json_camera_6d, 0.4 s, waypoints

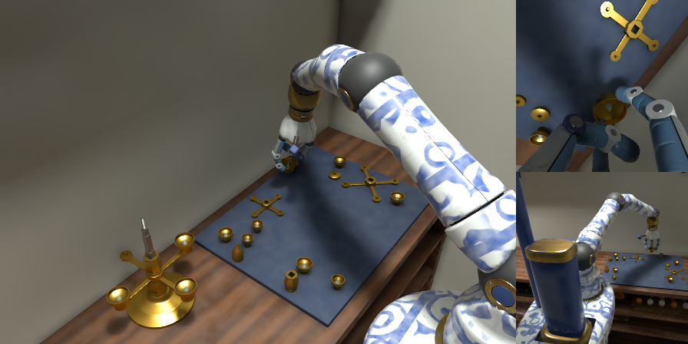R 87 -24 1204, -8 73 68, -76 -48 43, 41, tips 0 28 103, 26 12 151, -26 12 151. Base. Camera 802, -3 -80 -60
{"arm": {"position": [0.087, -0.024, 1.204], "rotation": [-0.644, 0.481, -0.595, -0.761, -0.485, 0.431], "gripper": 0.041, "thumb": [0.000, 0.028, 0.103], "index": [0.026, 0.012, 0.151], "middle": [-0.026, 0.012, 0.151]}, "base": [0.000, 0.000, 0.000]}

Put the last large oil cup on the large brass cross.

{"arm": {"position": [-0.018, 0.002, 1.106], "rotation": [-0.644, 0.481, -0.595, -0.761, -0.485, 0.431], "gripper": 0.026, "thumb": [0.000, 0.028, 0.103], "index": [0.016, 0.010, 0.149], "middle": [-0.016, 0.010, 0.149]}, "base": [0.000, 0.000, 0.000]}
